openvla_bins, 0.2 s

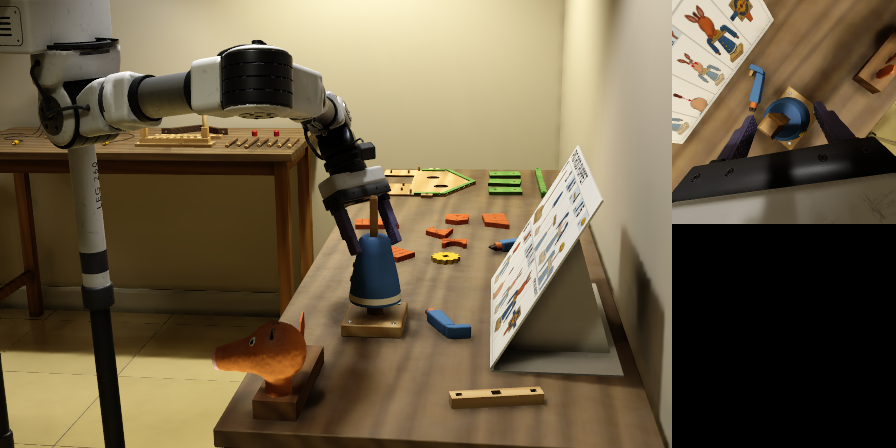R 64 29 1605, 34 93 -14, -76 18 -62, 80. Base. Camera 594, -2 -97 -26

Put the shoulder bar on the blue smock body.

121 106 130 128 128 128 185 128 128 128
